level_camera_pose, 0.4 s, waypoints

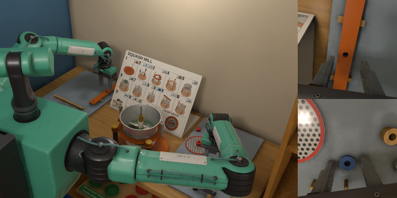R 299 1086 1074, 0 100 0, 92 0 -39, 45. L -196 1042 1557, 0 100 1, -83 0 56, 46. Base. Camera 1108, 2 58 81, 100 -3 0
R575771518500600500592500461045 L451761639500600501417500556046 B500500500

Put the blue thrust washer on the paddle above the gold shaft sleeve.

R575772518500600500592500460000
